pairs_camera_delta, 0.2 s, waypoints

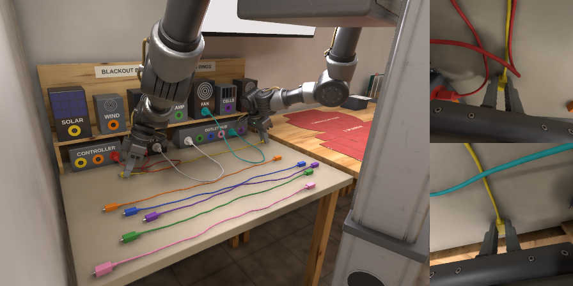R 219 -15 1163, 34 77 54, -51 -33 79, 14. L -288 95 868, -40 88 24, 27 36 -89, 14. Base. Camera 437, 2 -93 -38

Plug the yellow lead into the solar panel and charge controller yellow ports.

R: position x=+5 y=-17 z=-21 grip=-14 | L: position x=+7 y=-13 z=-17 grip=-14
